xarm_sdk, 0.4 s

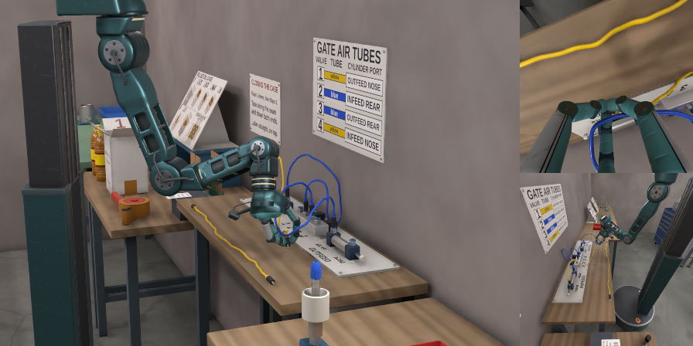R 482 -113 60, 35 22 -91, 43 82 37, 4, tips 0 -5 148, 6 3 148, -17 10 152. Base. Camera 399 -2044 697, 1 97 -23, 100 -1 -1
arm.set_servo_cartesian([482.4, -113.4, 59.7, 158.0, 11.0, 148.0])
arm.set_gripper_position(25)
arm.move_thumb(0.0, -5.2, 147.8)
arm.move_index(6.0, 3.5, 147.9)
arm.move_middle(-16.6, 9.6, 152.4)
base.move(0.0, 0.0, 0.0)

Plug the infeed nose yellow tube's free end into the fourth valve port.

arm.set_servo_cartesian([494.3, -70.6, 70.8, 140.4, 13.0, 140.5])
arm.set_gripper_position(211)
arm.move_thumb(0.0, 20.5, 128.5)
arm.move_index(-25.1, -15.0, 116.2)
arm.move_middle(26.0, -15.8, 112.4)
